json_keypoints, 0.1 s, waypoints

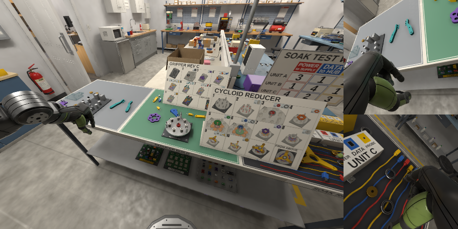R 350 -776 943, 0 -3 -100, -10 -100 3, 68, tips 15 -10 124, 15 103 124, 6 43 74, -10 40 66, -21 39 60. L 432 344 1031, 1 0 -100, -99 -13 -1, 12, tips 15 -28 125, 15 -66 126, 6 -44 74, -10 -40 66, -21 -39 59. Base. Head 0 41. Camera 105 -1 1397, 75 0 -66, 0 -100 0
{"right": {"points": [350.5, -772.8, 1062.8, 354.3, -731.8, 941.8, 345.9, -819.7, 944.0], "thumb": [15.0, -10.0, 123.6], "index": [15.2, 103.3, 124.3], "middle": [6.2, 43.2, 74.3], "ring": [-10.3, 40.1, 66.1], "little": [-21.2, 38.7, 59.6]}, "left": {"points": [431.4, 344.2, 1151.1, 416.8, 342.1, 1031.0, 448.0, 346.3, 1031.2], "thumb": [15.2, -28.2, 124.6], "index": [15.0, -65.6, 125.8], "middle": [6.1, -43.8, 73.9], "ring": [-9.8, -40.2, 65.8], "little": [-21.5, -38.9, 59.5]}, "base": [0.0, 0.0, 0.000], "head": [0.001, 0.721]}

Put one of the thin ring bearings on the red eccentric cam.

{"right": {"points": [346.4, -768.7, 1052.8, 348.7, -744.1, 932.2, 343.4, -799.4, 933.6], "thumb": [16.0, 13.3, 111.2], "index": [16.2, 77.9, 107.0], "middle": [6.3, 43.2, 74.2], "ring": [-10.3, 40.1, 66.2], "little": [-20.9, 38.7, 59.6]}, "left": {"points": [430.5, 345.2, 1151.0, 416.2, 342.4, 1030.9, 447.2, 346.5, 1031.2], "thumb": [15.1, -27.9, 124.6], "index": [14.8, -65.4, 125.8], "middle": [5.9, -44.2, 73.4], "ring": [-9.8, -40.2, 65.9], "little": [-21.3, -39.1, 59.3]}, "base": [0.2, 0.7, -0.001], "head": [0.003, 0.720]}
